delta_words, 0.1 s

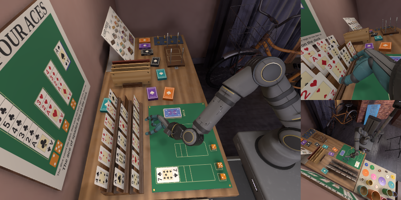R -41 625 364, -87 50 -4, -5 0 100, 40, tips 13 4 105, 13 76 106, 5 36 63. Base. Camera 1524, -3 77 64, 100 4 0

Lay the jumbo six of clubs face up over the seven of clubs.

R left 16 up 13 away 59 tipnear 1 tipleft 14 open 1t500499500i500501500m500500500 B500500500
